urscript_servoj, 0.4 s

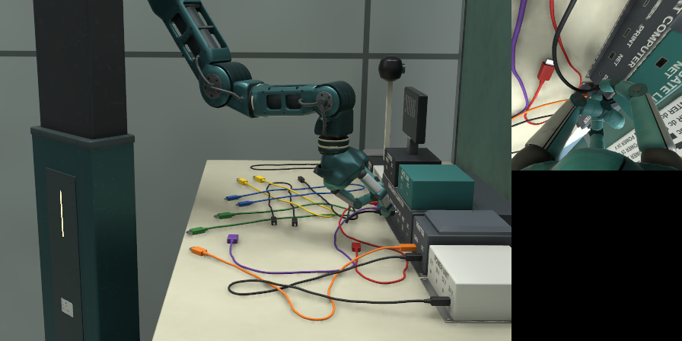R joints 82 31 65 1 -95 -37, 215 -535 73, 47 -46 -75, 53 -53 66, 20, tips 0 29 104, 12 7 149, -11 6 149. Torso joints 791. Base. Camera -939 -1333 480, 69 69 -23, 71 -71 1
servoj([1.4349, 0.5416, 1.1313, 0.0192, -1.6580, -0.6507])
rq_move(220)
set_thumb([0.000, 0.029, 0.104])
set_index([0.012, 0.007, 0.149])
set_middle([-0.011, 0.006, 0.149])
set_torso([0.791])
set_base([0.000, 0.000, 0.0000])

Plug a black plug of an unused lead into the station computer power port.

servoj([1.4370, 0.5304, 1.0588, 0.0339, -1.5571, -0.6354])
rq_move(246)
set_index([-0.003, -0.001, 0.140])
set_middle([0.004, -0.001, 0.140])
set_base([0.000, 0.000, 0.0003])
